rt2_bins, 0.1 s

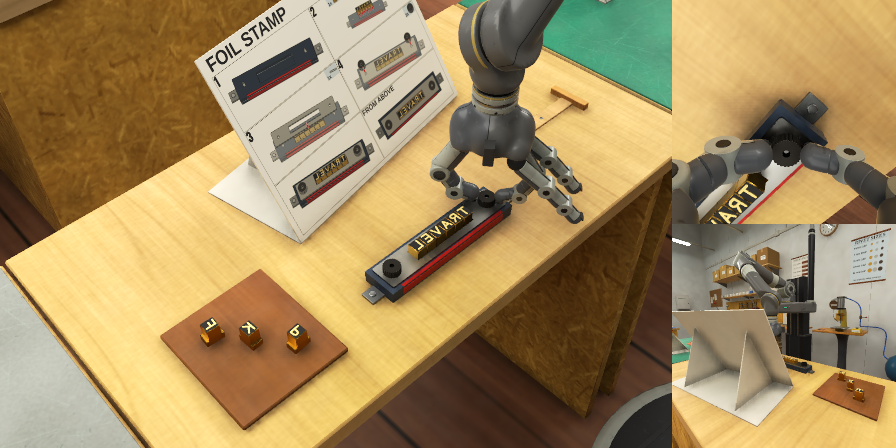R 469 276 31, 0 0 -100, -76 -65 0, 21, tips 0 -21 158, 30 124 158, 0 23 160, -30 125 157. Camera -109 920 882, 58 -38 -72, -61 -79 -7

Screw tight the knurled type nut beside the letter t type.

0 128 128 128 128 128 98 249 128 131 126 128 127 129 128 124 125 128 126 130
